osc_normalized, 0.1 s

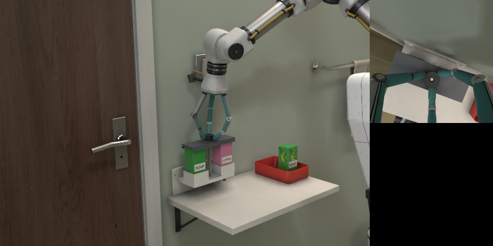R 555 145 989, 19 1 -98, -7 -100 -3, 26, tips 0 -19 198, 17 10 200, -15 10 198. Camera -567 992 1351, 81 -55 -22, -57 -82 -3

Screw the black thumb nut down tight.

[0.000, 0.000, -0.003, -0.007, -0.002, 0.011, 0.87, 0.000, -0.041, 0.012, 0.071, 0.027, 0.028, -0.050, 0.041, 0.022]
